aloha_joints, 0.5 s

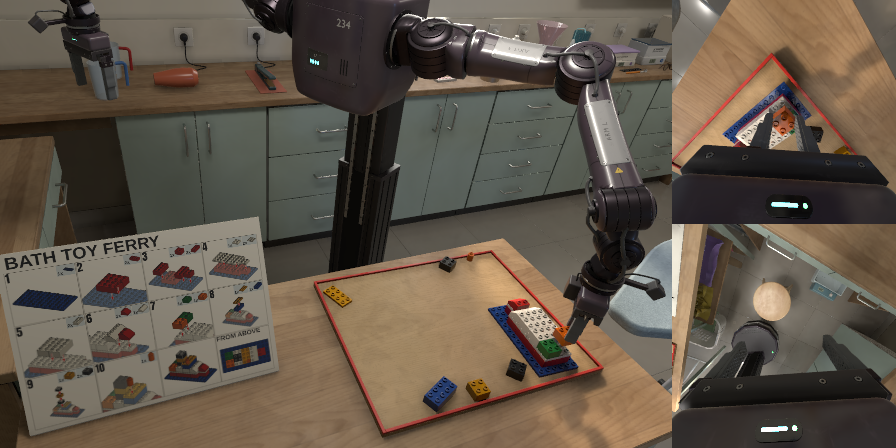R joints -34 140 25 90 -68 40 124, 512 -368 362, 0 0 -100, 0 -100 0, 110. L joints 60 101 -96 71 -57 17 -16, 216 703 104, 0 -1 -100, 99 17 0, 31. Torso joints 850. Base. Camera 1053 685 779, -68 -46 -57, -60 79 8
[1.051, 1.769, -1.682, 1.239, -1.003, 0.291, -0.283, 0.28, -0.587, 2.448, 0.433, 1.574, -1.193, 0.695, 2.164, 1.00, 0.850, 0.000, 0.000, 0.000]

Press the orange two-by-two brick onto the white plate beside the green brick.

[1.040, 1.762, -1.698, 1.213, -0.981, 0.308, -0.293, 0.23, -0.587, 2.448, 0.432, 1.574, -1.193, 0.695, 2.164, 1.00, 0.850, 0.000, 0.000, 0.000]
